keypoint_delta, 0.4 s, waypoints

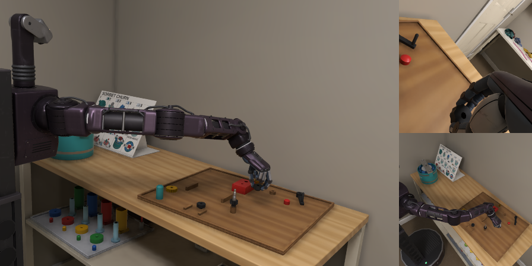R 226 440 1198, 0 100 0, 90 0 -43, 20, tips 13 22 105, 20 54 105, 5 56 105, -8 34 50, -18 33 45. Base. Camera 547, 2 22 97, 100 -7 0

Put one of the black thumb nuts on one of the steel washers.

R500486501513500492487500504t502522493i498490497m501490496r500501497l500501498 B500500500
